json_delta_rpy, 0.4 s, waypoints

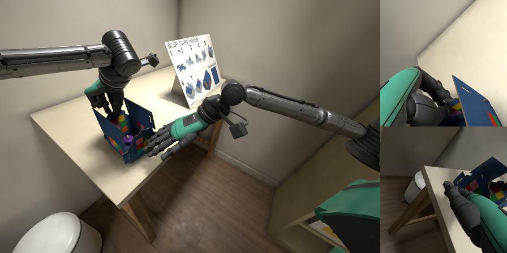R 406 -145 893, 0 0 -100, 24 97 0, 29, tips 55 104 74, 26 141 100, 4 154 102, -18 145 97, -39 122 86. L 586 21 950, -4 7 -100, -84 -55 -1, 0, tips 15 -41 124, 24 -52 125, 5 -54 125, -10 -43 56, -22 -42 51. Base. Camera 172 -36 1229, 66 -35 -66, -39 -92 8

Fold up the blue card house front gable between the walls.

{"right": {"position": {"x": 2.2, "y": 1.1, "z": 0.2}, "rotation": {"roll": 0.1, "pitch": 0.0, "yaw": -0.2}, "thumb": {"thumb_x": 0.2, "thumb_y": 0.5, "thumb_z": -0.1}, "index": {"index_x": 0.8, "index_y": 2.4, "index_z": -3.4}, "middle": {"middle_x": -0.1, "middle_y": -0.1, "middle_z": 0.0}, "ring": {"ring_x": 0.4, "ring_y": -0.4, "ring_z": 0.3}, "little": {"little_x": -1.1, "little_y": 1.7, "little_z": -1.7}}, "left": {"position": {"x": -0.3, "y": -0.4, "z": -5.7}, "rotation": {"roll": 0.1, "pitch": 0.4, "yaw": 0.0}, "thumb": {"thumb_x": 3.5, "thumb_y": -18.5, "thumb_z": -7.7}, "index": {"index_x": -2.6, "index_y": 9.6, "index_z": -4.0}, "middle": {"middle_x": 0.3, "middle_y": 8.5, "middle_z": -4.2}, "ring": {"ring_x": -0.3, "ring_y": 0.7, "ring_z": 0.2}, "little": {"little_x": 0.4, "little_y": -0.1, "little_z": 0.1}}, "base": {"forward": -0.2, "left": -0.4, "turn_left": 0.0}}
